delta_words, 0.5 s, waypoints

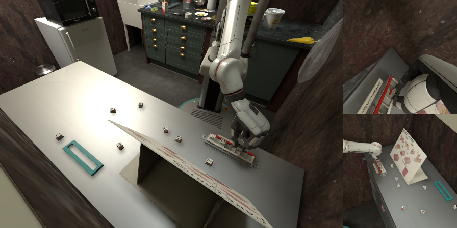R 270 519 334, -11 96 -25, 82 -5 -57, 5, tips 21 46 176, 23 81 178, 9 64 89, -15 61 80, -31 59 73. Base. Camera 585, 0 72 69, 100 -1 0

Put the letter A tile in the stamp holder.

R down 18 tipaway 0 close 5t502516496i502485495m500500500r500500500l501499500
